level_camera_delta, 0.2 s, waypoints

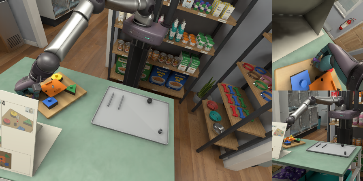R -379 592 409, 0 100 0, -98 0 -20, 2, tips 15 33 124, 16 58 125, 7 44 71, -10 40 63, -21 39 57. Base. Camera 633, 15 72 68, 98 -21 0

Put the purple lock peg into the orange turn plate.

R507476500500494500498t501512496i502490496m500500498r500500498l500500498 B500500500
